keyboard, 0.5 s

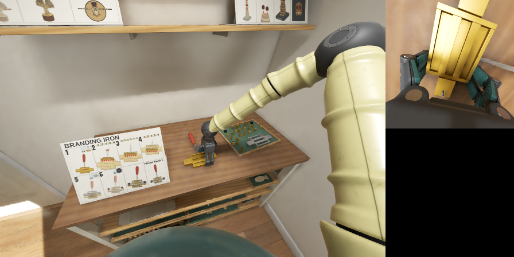R 84 651 500, -1 100 0, -28 0 96, 90. Base. Camera 664, 0 64 77, 100 0 0

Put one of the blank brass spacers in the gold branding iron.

> r4 z16 B 0 0 -0.1
